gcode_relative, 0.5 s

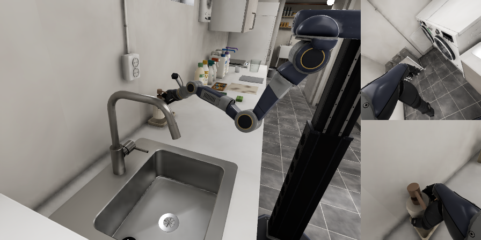R -11 -824 291, 39 -63 -67, -85 -53 0, 61, tips 15 10 125, 21 86 125, 3 87 125, -13 83 122, -27 82 109. L 457 -2 572, 0 0 -100, -100 0 0, 96, tips 15 12 123, 21 -106 124, 4 -106 125, -13 -107 122, -28 -104 102. Camera 874 -354 705, -83 -32 -46, -38 92 4

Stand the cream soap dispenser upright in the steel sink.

T1 G91 G1 X0.7 Y0.6 Z14.1 A0.0 B0.0 C0.0 S46.0
T1 M100 (thumb) 0.8 -1.5 0.1
T1 M100 (index) 0.7 0.9 0.9
T2 G91 G1 X0.2 Y0.8 Z0.0
